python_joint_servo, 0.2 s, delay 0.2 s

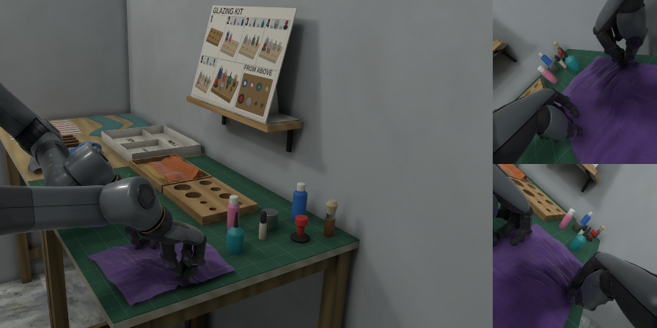R joints -38 70 1 129 34 -36 35, 415 -388 31, 5 1 -100, 99 10 5, 0, tips 17 41 123, 24 52 125, 6 50 124, -13 41 62. L joints 45 -1 -82 91 7 -90 86, 397 -216 17, -2 2 -100, -98 18 2, 3, tips 17 -42 124, 26 -75 124, 6 -49 125, -13 -40 67. Torso joints 651. Base. Camera 49 -1109 531, 55 77 -32, 82 -57 5
right.servo_j([-0.660, 1.230, 0.017, 2.253, 0.586, -0.632, 0.615])
right.gripper.move(0.000)
right.move_thumb(0.017, 0.041, 0.123)
right.move_index(0.024, 0.052, 0.125)
right.move_middle(0.006, 0.050, 0.124)
right.move_ring(-0.013, 0.041, 0.062)
left.servo_j([0.779, -0.018, -1.428, 1.585, 0.116, -1.578, 1.495])
left.gripper.move(0.003)
left.move_thumb(0.017, -0.042, 0.124)
left.move_index(0.026, -0.075, 0.124)
left.move_middle(0.006, -0.049, 0.125)
left.move_ring(-0.013, -0.040, 0.067)
torso.move(0.651)
base.move(0.000, 0.000, 0.000)

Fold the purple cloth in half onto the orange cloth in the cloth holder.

right.servo_j([-0.677, 1.244, 0.046, 2.267, 0.607, -0.639, 0.616])
right.move_thumb(0.017, 0.043, 0.123)
right.move_index(0.024, 0.049, 0.124)
left.servo_j([0.783, -0.019, -1.419, 1.594, 0.120, -1.590, 1.488])
left.gripper.move(0.046)
left.move_thumb(0.016, -0.008, 0.125)
left.move_index(0.028, -0.088, 0.125)
left.move_middle(0.006, -0.085, 0.127)
left.move_ring(-0.013, -0.040, 0.066)
